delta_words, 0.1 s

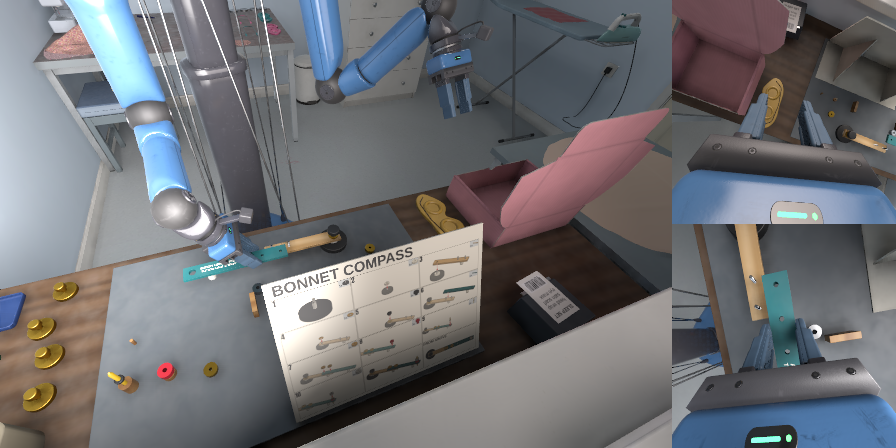R -173 600 419, 46 87 16, 33 0 -95, 33. L 304 344 673, 32 79 -52, -85 0 -53, 45. Base. Camera 689, 3 75 66, 100 -4 0

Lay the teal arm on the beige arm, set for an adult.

R right 6 down 4 away 5 tipaway 0 close 10 L right 0 B500500500
